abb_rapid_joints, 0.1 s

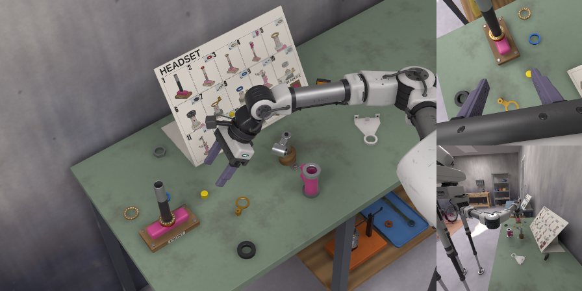R joints 39 83 -88 106 -89 58 -14, 742 246 142, 12 58 -81, 98 -21 0, 68. Torso joints 667. Base. Camera -180 723 1398, 59 -31 -75, -56 -83 -9
MoveAbsJ [39.1,82.8,-88.2,106.0,-88.7,58.4,-13.6], vmax, fine, tool0;
g_MoveTo 68.1;
Set_torso [667.1];
Set_base [0.0,0.0,0.0];

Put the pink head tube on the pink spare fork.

MoveAbsJ [44.3,89.8,-90.5,117.3,-98.3,63.6,18.9], vmax, fine, tool0;
Set_torso [669.0];
Set_base [-0.1,0.0,0.0];
